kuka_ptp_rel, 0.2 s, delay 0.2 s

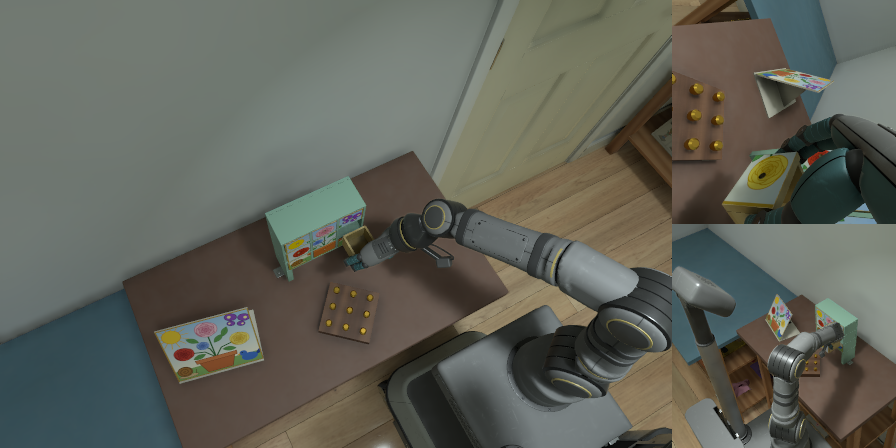R joints -35 2 -13 119 51 37 -112, 417 230 163, 37 1 -93, -2 100 0, 48, tips 13 8 105, 20 68 105, 6 68 105. Torso joints 493. Base. Camera 144 461 1098, 35 -20 -91, -46 -89 2

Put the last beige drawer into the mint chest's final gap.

PTP_REL {A1 0.15, A2 1.35, A3 -0.11, A4 -1.83, A5 -0.32, A6 -0.03, A7 1.14}
GRIP(32.9)
